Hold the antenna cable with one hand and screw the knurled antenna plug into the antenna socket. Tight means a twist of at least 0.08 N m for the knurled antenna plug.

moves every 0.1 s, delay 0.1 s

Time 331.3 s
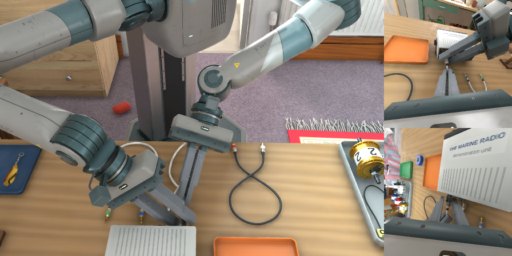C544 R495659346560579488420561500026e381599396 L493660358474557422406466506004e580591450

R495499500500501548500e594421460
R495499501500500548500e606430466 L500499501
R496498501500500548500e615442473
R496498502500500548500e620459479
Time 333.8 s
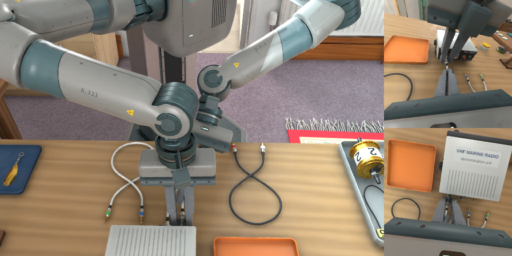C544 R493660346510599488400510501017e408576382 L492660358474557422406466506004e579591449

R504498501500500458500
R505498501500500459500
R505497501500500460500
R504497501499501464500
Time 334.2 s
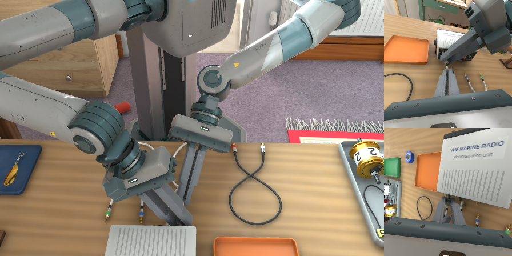C544 R494659346556582488418557500017e382598395 L492660358475557422406466506004e580591449

R503496501499501471500e477537528
R502497501499501482500e488525516
R502497501
hold
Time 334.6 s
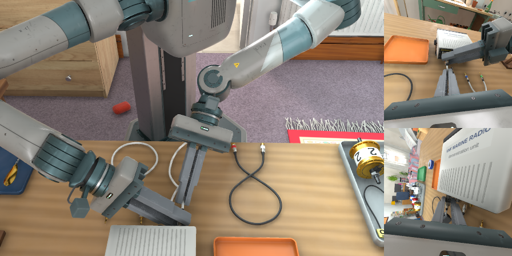C544 R495659346582555487444583500017e372612406 L493660358474557422406466506004e580591450

hold
R502498501
R502498501500500501510
R502498501500500506509
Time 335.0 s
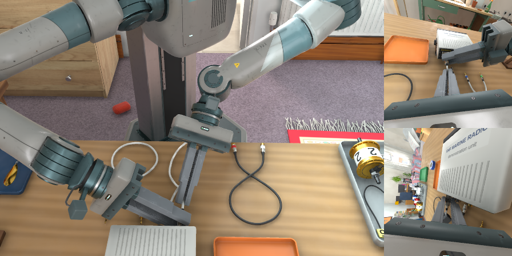C544 R495659346583554487446584500017e371614406 L493660358474557422406466506004e580591450

R502499502500500514500
R500501502501499527500
R498502502501500538500 L501499501
R497500500500500545500
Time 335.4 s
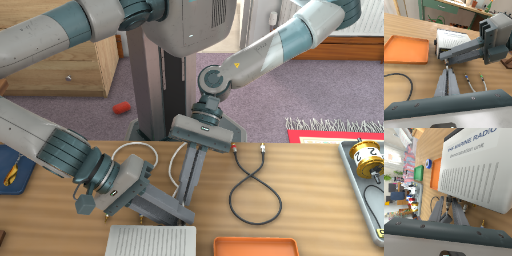C544 R495659346575565488435576500026e375608402 L493660358474557422406466506004e580591449

R495500500500501548500e570417454
R494500500500501548500e584420457
R495500501500501548500e597427462
R496499501500500547500 L500498501
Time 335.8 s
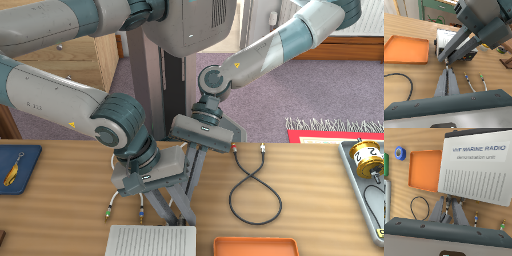C544 R494660346532594488405532501026e395582387 L493660358474557422406466506004e580591449

R496498502500500547500
R496497502500500548500e621465481
R496497501500500549500e623484486
R497497502500500545500e612502490
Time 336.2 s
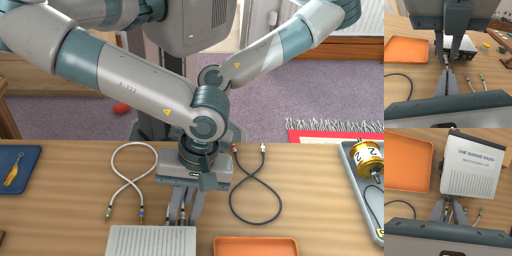C544 R492660346477597488403477501026e433562378 L493660358474557422406466506004e579591449

R498497502500500539500e588521491
R498497502500500526500e553527492 L500499501
R499498502500500514500
R499498501
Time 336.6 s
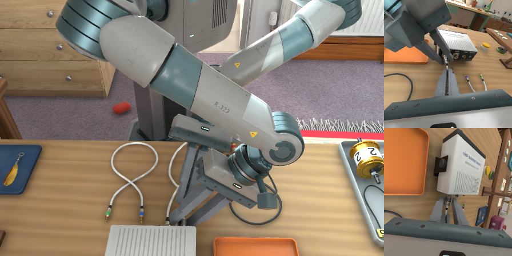C544 R492659346435575489424435501026e464566375 L493660358474557422406466506004e579591449

hold
hold
hold
R501499501500500494486
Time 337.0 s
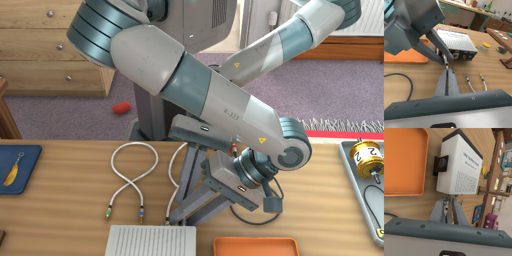C544 R491659346432572489427432501026e466567374 L493660358474557422406466506004e579591449

R501500501500500488500
R501500501500500477500
R502500501499500468500
R502500501499500461500
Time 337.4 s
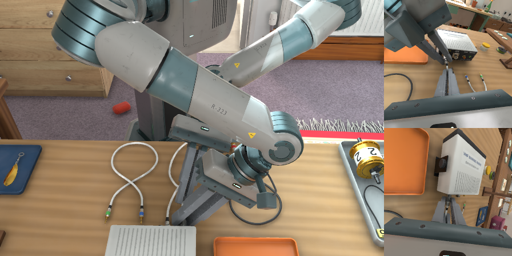C544 R492659346441580489419441501017e458566374 L493660358474557422406466506004e579591449

R503500501499500458500e402509512
R503500501500500458500
R504499501500500459500
R504499501500500459500
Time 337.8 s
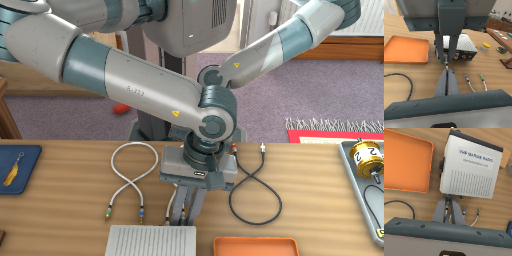C544 R493660346486598487401486501017e424568378 L493660358474557422406466506004e579591449

R504499501500500459500
R504498501500500459500
R504498501500500459500
R505498501500500459500
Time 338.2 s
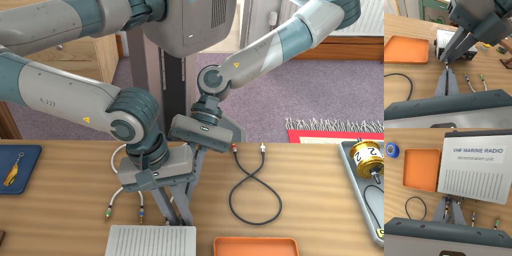C544 R494659346534593487406535501017e393587388 L492660358474557422406466506004e580591449

R505497501500500460500
R504497501500500464500
R503496501499501471500e478536527
R502497501499501482500e489523515
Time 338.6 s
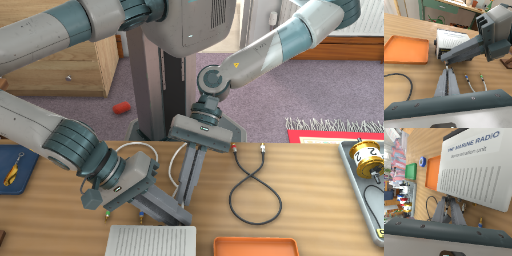C544 R494659346574566488433575500017e375607402 L492660358475557422406466506004e580591449

hold
R502498501
hold
hold
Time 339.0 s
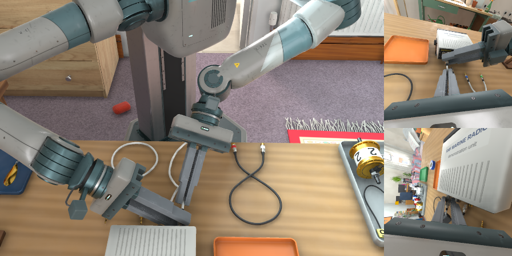C544 R495659346583554487446584500017e371614406 L493660358474557422406466506004e580591450

hold
R502498501500500506510
R502499501500500514509
R501500502501499527500
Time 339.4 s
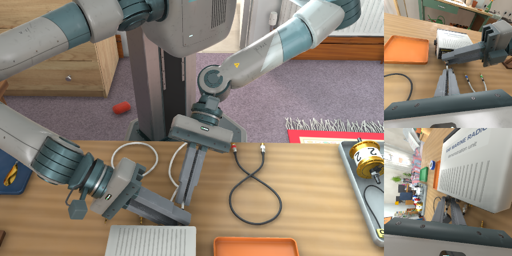C544 R495659346583555487445583501017e372613406 L493660358474557422406466506004e580591449

R500501502501499538500 L501499501
R499501501500500545500
R496500500499501548500
R495499500499501548500e584419457
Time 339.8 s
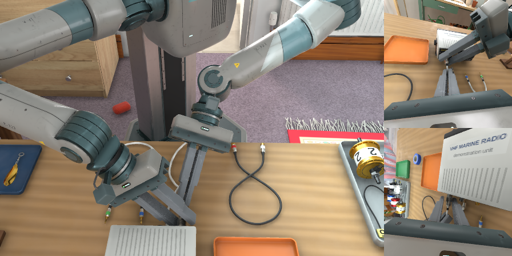C544 R495660346556582488418557501026e383596394 L493660358474557422406466506004e580591450

R495499500500500548500e597425462
R495500501501500547500
R496498501501500547500
R496497501500500548500e620466481
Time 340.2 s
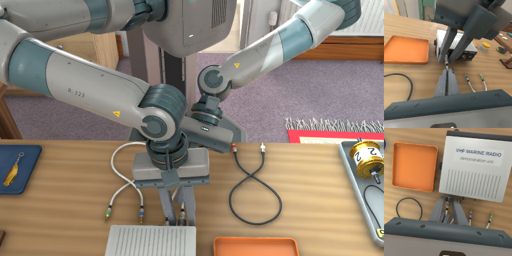C544 R493660346505599488400505501026e413570381 L493660358474557422406466506004e580591449

R496496501500500548500e622485486
R497497502500500545500e611502491 L500499501
R498497502500500539500e588520492
R498497502499500527500e554527492
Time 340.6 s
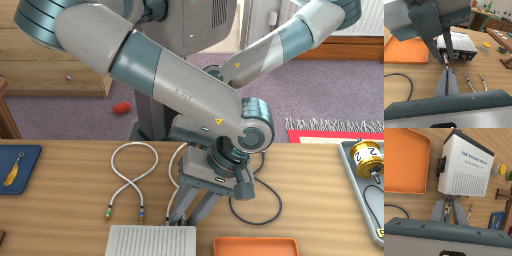C544 R492659346451587489413451501026e453561376 L493660358474557422406466506004e579591449

hold
hold
hold
R501499501500500500500
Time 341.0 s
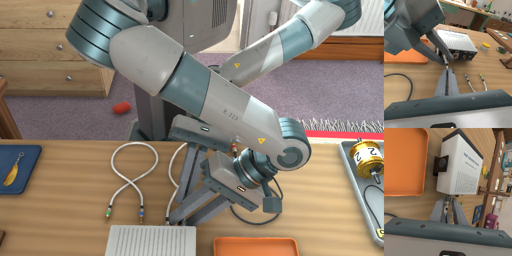C544 R491659346432573489427432501026e466567374 L493660358474557422406466506004e579591449

R501499501
R500499501500500500486
R500499501500500496500
R500499501500500491500
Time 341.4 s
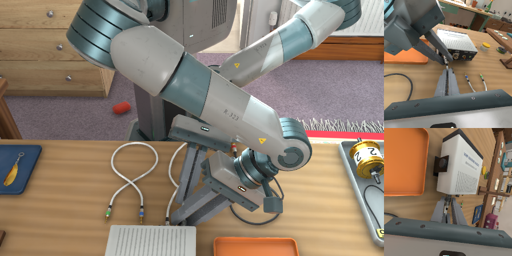C544 R492659346432573489427432501017e466568374 L493660358474557422406466506004e579591449

R501500501500500481500
R502500501500500470500
R502500501499500462500
R503500501499500459500e404505511
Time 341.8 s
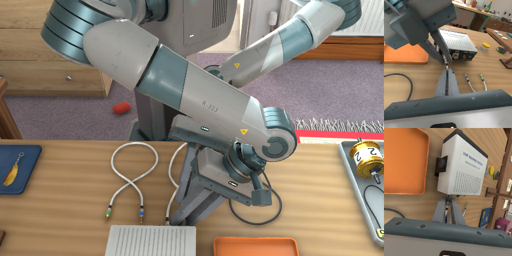C544 R492659346447584488415447501017e453566374 L493660358474557422406466506004e579591449

R503500501500500459500
R504500501500500459500
R504499501500500459500
R504499501500500459500
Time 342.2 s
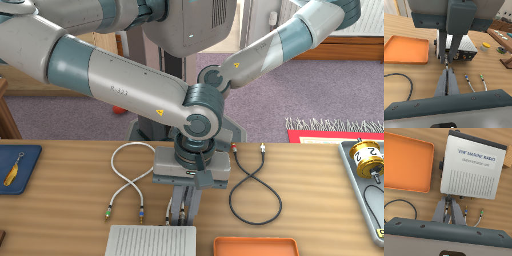C544 R493660346494599488400494501017e419570379 L493660358474557422406466506004e579592449

R504498501500500459500 Le499498500
R504498501500500459500
R505498501500500458500
R505497502500500459500
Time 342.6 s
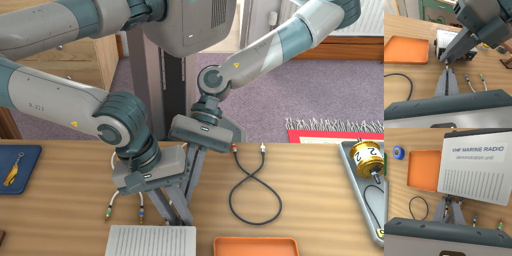C544 R494659346542590488409542501017e389591390 L492660358474557422406466506004e579591449

R504497501499500462500
R503496501499501468500e474539530
R503497501499501479500e485526519
R502497501500501490500
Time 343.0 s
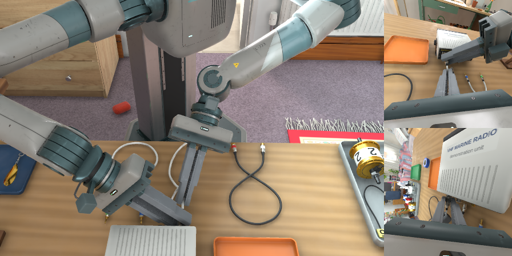C544 R495659346578561488438579500017e373609404 L493660358474557422406466506004e580591449

hold
R502498501500500499500
hold
hold
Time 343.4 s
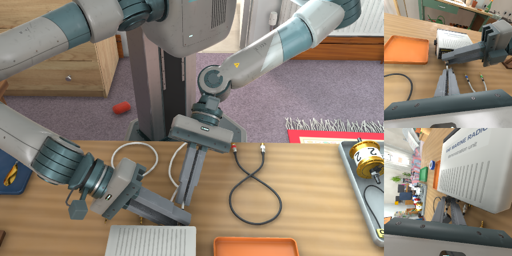C544 R495659346583554487445584501017e371613406 L493660358474557422406466506004e580591450

R502498502500500506510
R502499502500500514509
R501500502501499527500
R498502502501500538500 L501499501
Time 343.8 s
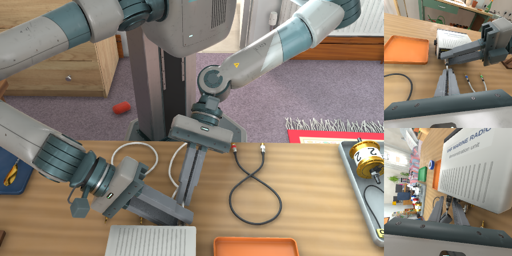C544 R495659346580558487441581500027e373611405 L493660358474557422406466506004e579591449

R496501500500500546500
R495500500499501548500
R495499500500501548500e586417456
R495499501500501548500e597423462
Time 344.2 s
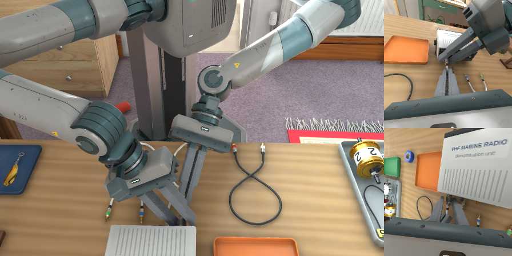C544 R495660346545589488411545501026e388590391 L493660358474557422406466506004e579591449

R495499501500500548500e610433468
R496499501500500548500e618446475
R496498501500500548500e621467480 L500499501
R497497501500500548500e622485486
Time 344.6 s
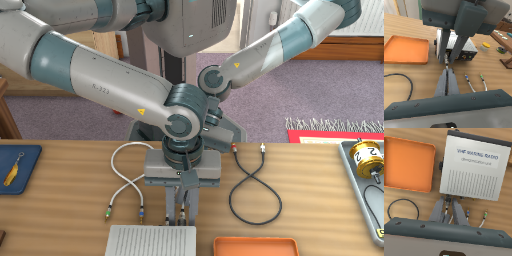C544 R493660346491599488400491501026e423565379 L493660358474557422406466506004e579591449

R497496502501500545500
R498496502500500539500e588520492
R498496502500500527500e553527492
Re523523493
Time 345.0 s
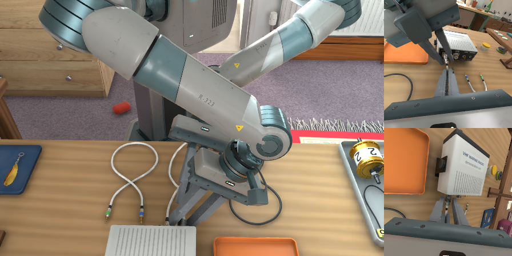C544 R492659346441580489419441501026e460562376 L493660358474557422406466506004e579591449

hold
hold
hold
hold
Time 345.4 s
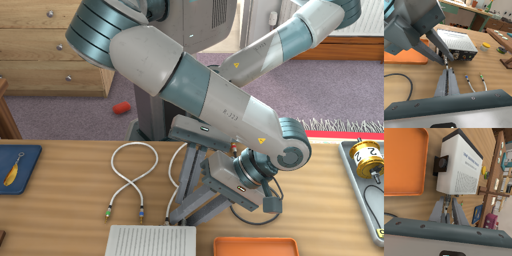C544 R491659346432573489427432501026e466568374 L493660358474557422406466506004e579591449

R501500501500500495486
R501500501500500488500
R501500501499500476500
R502500501499500467500
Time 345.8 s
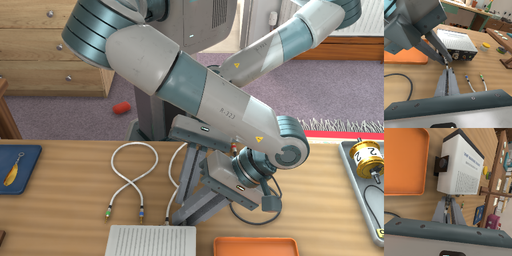C544 R492659346436576489424436501017e462567374 L493660358474557422406466506004e579591449

R502500501499500461500e409501507
R503500501500500459500e405508512
R503500501500500459500
R504500501500500459500
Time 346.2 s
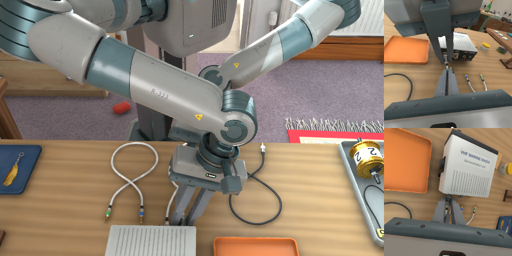C544 R492660346473596488404473501017e433566376 L493660358474557422406466506004e579591449

R504499501500500459500
R504499501500500459500
R504498501500500459500
R504498501500500459500
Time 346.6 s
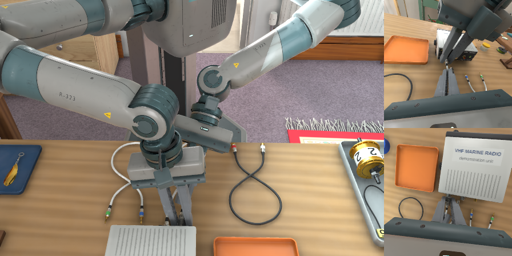C544 R493660346522597487403522501017e400581384 L492660358474557422406466506004e579591449

R505498501500500458500
R505497501500500459500
R504497501500501464500
R503496501499501471500e478536527
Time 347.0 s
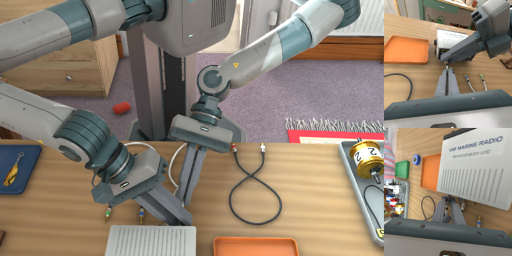C544 R494659346566574488425567500017e378603399 L492660358475557422406466506004e579591449

R502497501499501482500e488524516
hold
R502498501
hold
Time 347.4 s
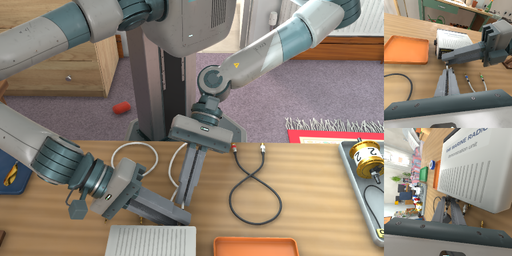C544 R495659346583554487446584500017e371613406 L493660358474557422406466506004e580591449

hold
L501499501
R502498501500500501510
R502498501500500506509
